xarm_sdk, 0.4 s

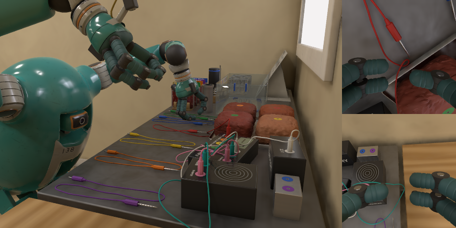R 611 -340 276, 76 1 -65, 1 -100 -1, 22, tips 0 -20 130, 12 19 131, -12 19 131. L 539 177 70, 27 17 -95, 53 79 30, 22, tips 0 20 129, 12 -19 130, -12 -19 131. Base. Camera 803 -780 346, -34 90 -26, 94 35 -1
right.set_servo_cartesian([610.7, -339.6, 276.3, -179.4, -49.1, -0.1])
right.set_gripper_position(150)
right.move_thumb(0.0, -20.2, 129.5)
right.move_index(11.5, 19.2, 130.8)
right.move_middle(-11.5, 19.1, 130.8)
left.set_servo_cartesian([538.8, 177.0, 69.9, 162.5, 7.0, 143.9])
left.set_gripper_position(148)
left.move_thumb(0.0, 20.0, 129.1)
left.move_index(11.5, -19.1, 130.3)
left.move_middle(-11.5, -19.0, 130.6)
base.move(0.0, 0.0, 0.0)

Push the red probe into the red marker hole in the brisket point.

right.set_servo_cartesian([610.8, -339.5, 276.2, -179.4, -49.1, -0.1])
right.set_gripper_position(149)
right.move_index(11.5, 19.1, 130.9)
right.move_middle(-11.5, 18.8, 130.7)
left.set_servo_cartesian([521.8, 201.8, 52.5, 176.8, 8.9, 166.4])
left.set_gripper_position(152)
left.move_thumb(0.0, 20.0, 129.2)
left.move_index(11.5, -19.4, 130.4)
left.move_middle(-11.5, -18.7, 130.9)
base.move(-0.2, 0.1, 0.0)
